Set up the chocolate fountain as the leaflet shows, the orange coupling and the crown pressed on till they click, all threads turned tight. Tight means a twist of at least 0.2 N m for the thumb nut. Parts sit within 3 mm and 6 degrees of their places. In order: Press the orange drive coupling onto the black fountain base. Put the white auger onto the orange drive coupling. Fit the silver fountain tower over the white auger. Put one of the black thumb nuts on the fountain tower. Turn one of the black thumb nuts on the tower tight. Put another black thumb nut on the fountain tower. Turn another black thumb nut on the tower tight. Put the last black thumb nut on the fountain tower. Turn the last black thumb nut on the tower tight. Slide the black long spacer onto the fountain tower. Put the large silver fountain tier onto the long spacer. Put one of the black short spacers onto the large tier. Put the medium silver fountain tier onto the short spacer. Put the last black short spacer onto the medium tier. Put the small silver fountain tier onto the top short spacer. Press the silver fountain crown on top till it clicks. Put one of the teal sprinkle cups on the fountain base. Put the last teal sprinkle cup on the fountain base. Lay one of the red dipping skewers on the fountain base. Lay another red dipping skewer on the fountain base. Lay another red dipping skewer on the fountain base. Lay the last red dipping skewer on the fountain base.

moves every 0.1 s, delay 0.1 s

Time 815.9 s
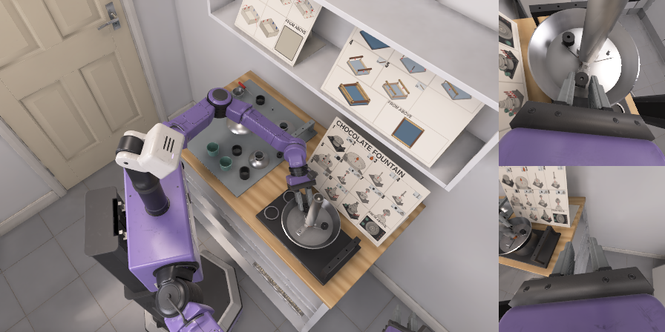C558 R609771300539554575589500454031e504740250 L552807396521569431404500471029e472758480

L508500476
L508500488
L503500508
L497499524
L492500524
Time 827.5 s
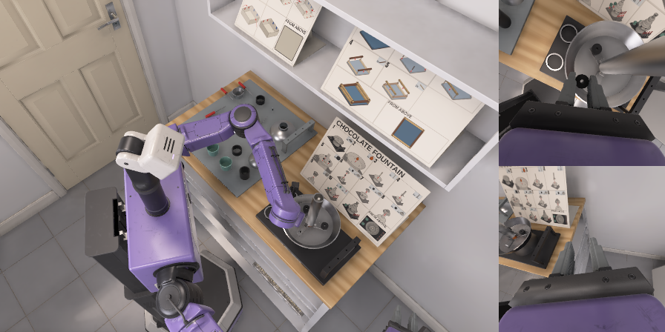C558 R609771299539553575589500454031e504740249 L537791380519590538588501453025e497735437

L523512492
L518519498499497500500
L510522500
L505521501
L501519501500500499500
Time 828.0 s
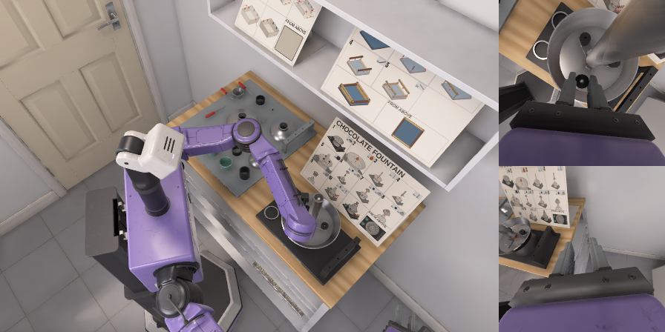C558 R609771299539553575589500454031e504740249 L545796374516591539592501462025e499739427

L500518501
L500516501
L500514500
L500509500
hold
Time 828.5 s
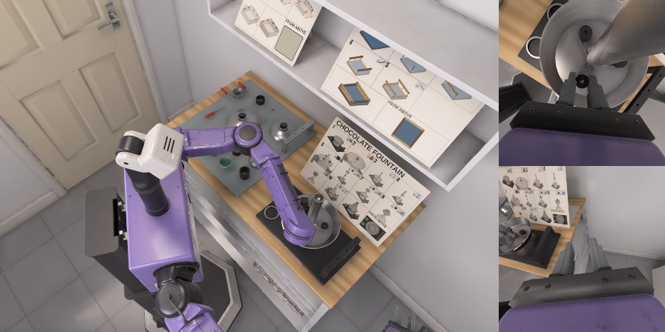C558 R609771299539553575589500454031e504740249 L546803374516591539592500462025e500743427

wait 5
L500500501
L500500501501500500500
L500501501
L500502501
L500503500
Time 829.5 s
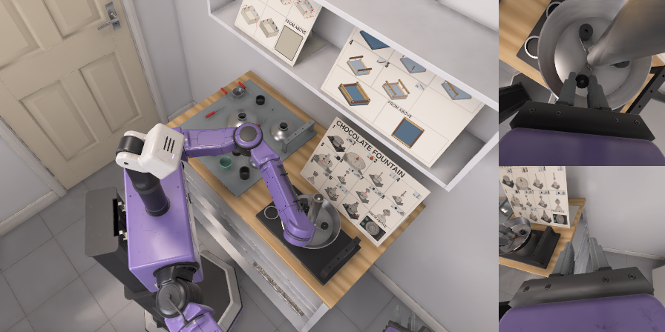C558 R609771299539553575589500454031e504740249 L546805374516590540592500462025e500744427

L500504500
L500504500
L499504501
hold
hold
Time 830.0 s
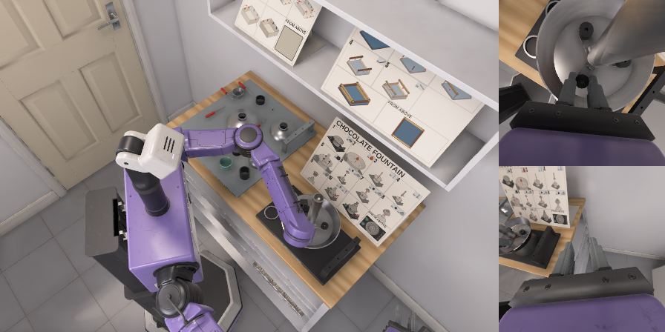C558 R609771299539553575589500454031e504740249 L546806374516590540592500462025e500745427

L500500500
hold
hold
L500502500
L500504500
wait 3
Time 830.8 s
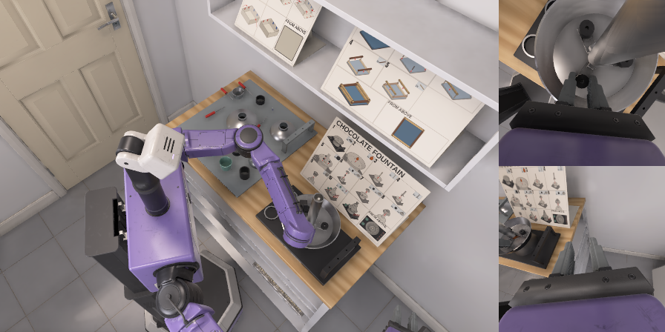C558 R609771299539553575589500454031e504740249 L546807374516590540592500462025e500746427

L500501501500500500510
L500501501500500500507
hold
hold
L500499500503504498500
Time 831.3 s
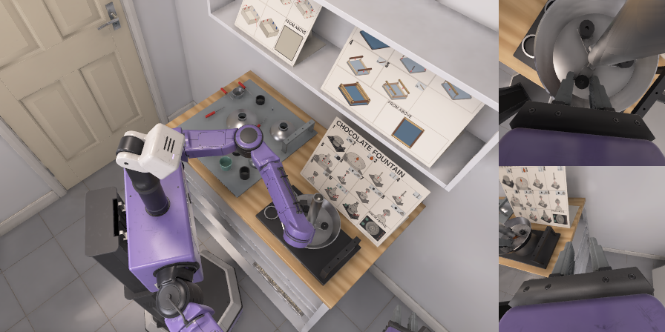C558 R609771299539553575589500454031e504740249 L546808375516590540592500462032e500746427

L500498500510511495500
L500498500518520490500
L500498501523527485500
L501497501521532484500
L501498500514535487500
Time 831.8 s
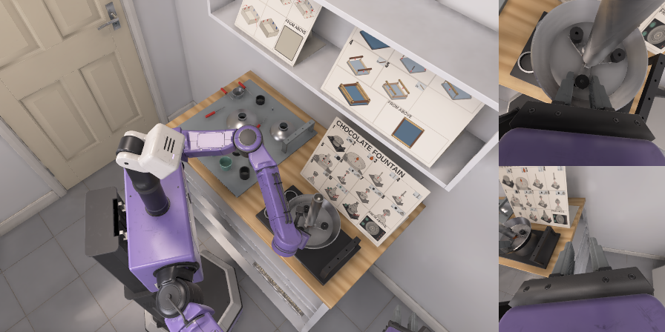C558 R609771299539553575589500454031e504740249 L546807375541575551578499437032e499740423

L501498500507532493500
L500499500503525497500
L501500499501515499496
L502502497500508500500
L506503498
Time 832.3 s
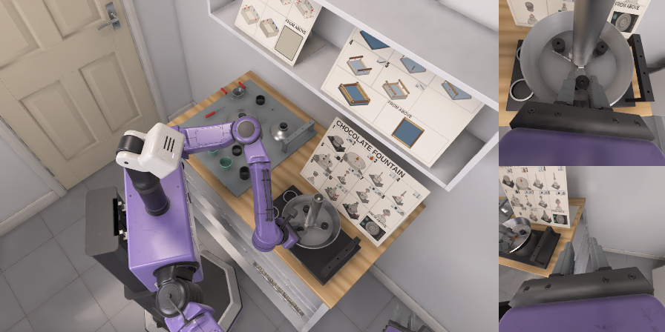C558 R609771300539553575589500454031e504740249 L546807375561569539554500416028e499737430

L513502504
L515501509
L511500512
L499501505
L482501495
